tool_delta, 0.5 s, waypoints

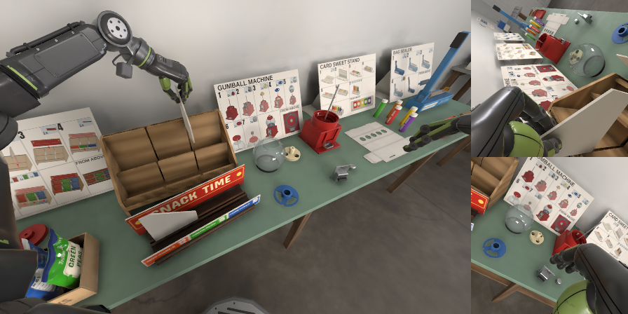R 374 245 219, -1 100 0, -31 0 95, 96, tips 15 -12 123, 21 106 124, 4 106 125, -13 107 122, -28 104 102. L -174 280 537, -3 97 26, -97 3 -24, 0, tips 16 -38 124, 21 -53 126, 5 -51 124, -13 -48 122, -28 -49 109. Base. Head 9 45. Camera 582, 0 71 70, 100 0 0

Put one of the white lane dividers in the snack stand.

R500500500 L534500577500500500500t501485494i499513494m500503498r500501500l500499500
